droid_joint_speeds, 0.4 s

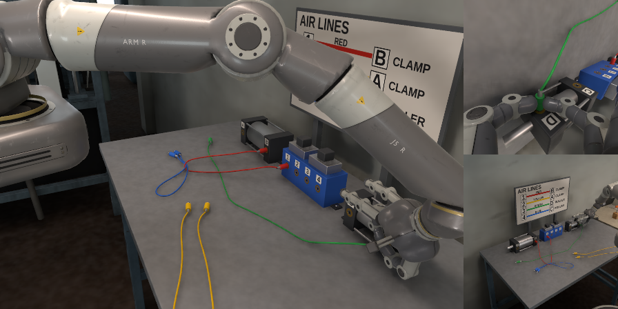R joints 38 84 -18 48 -92 -91 59, 643 -354 47, 32 58 -75, 16 75 64, 7, tips 0 -17 158, 30 121 160, 0 13 160, -30 126 155. Torso joints 930. Base. Camera 0 -684 560, 54 72 -43, 80 -60 0

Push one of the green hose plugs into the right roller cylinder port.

[-0.01, -0.03, -0.01, 0.07, 0.01, 0.02, -0.05, 1.00, 0.000, 0.000, 0.000, 0.000, 0.000, 0.000, 0.000, 0.000, 0.000, 0.000, 0.000, 0.000, 0.000, 0.000, 0.000, 0.000]
